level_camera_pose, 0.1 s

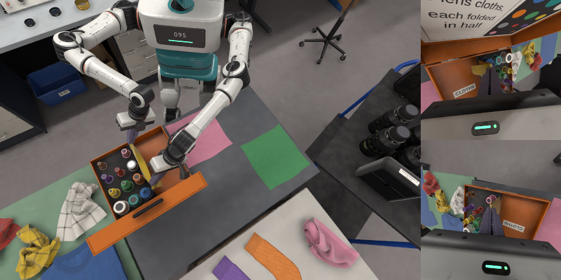R -290 842 344, -37 90 -24, 76 44 48, 2. L -179 843 175, -48 82 -31, -69 -57 -44, 2. Base. Camera 1849, 4 92 39, 100 -5 0
R428710336463590476576544548002 L455711294452582469431443456002 B500500500

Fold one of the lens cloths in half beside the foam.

R428712336463590477576544548001 L456713294452582469431443456001
